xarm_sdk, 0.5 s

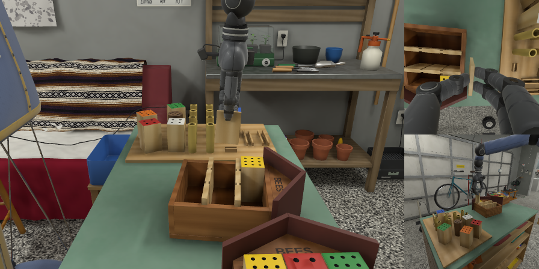R 797 -160 1054, -5 3 -100, 9 100 3, 1, tips 0 -13 176, 15 11 178, -15 11 178. Base. Camera 719 -958 1319, 1 92 -38, 100 -1 0
arm.set_servo_cartesian([796.6, -160.0, 1053.8, 178.5, -2.9, 174.8])
arm.set_gripper_position(7)
arm.move_thumb(0.0, -12.8, 175.8)
arm.move_index(15.2, 11.3, 177.6)
arm.move_middle(-15.2, 10.7, 177.8)
base.move(0.0, 0.0, 0.0)

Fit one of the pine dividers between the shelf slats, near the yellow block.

arm.set_servo_cartesian([782.9, -251.3, 1046.9, 178.4, -4.2, 173.6])
arm.set_gripper_position(0)
arm.move_thumb(0.0, 17.6, 158.2)
arm.move_index(15.2, -11.5, 166.2)
arm.move_middle(-15.2, -13.2, 165.4)
